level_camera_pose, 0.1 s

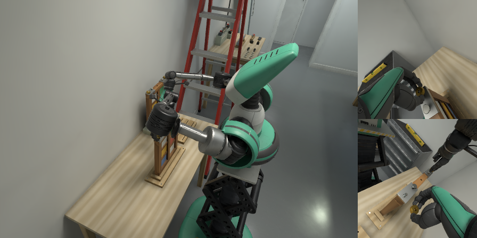R -20 834 1110, -2 100 1, -15 1 -99, 17, tips 15 30 125, 24 64 126, 6 62 125, -10 43 56, -22 42 51. L -67 815 874, 0 100 -1, 47 1 88, 17, tips 15 -28 124, 24 -61 125, 6 -60 125, -10 -43 56, -22 -42 51. Base. Camera 1158, 3 62 78, 100 -5 0
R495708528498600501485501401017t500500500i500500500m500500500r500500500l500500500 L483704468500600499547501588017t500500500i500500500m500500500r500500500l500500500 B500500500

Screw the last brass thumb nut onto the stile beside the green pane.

R500698525499600501496501400003t502521493i498488496m500491496 L483704468500600499547501588002t502479494i498511496m500510496
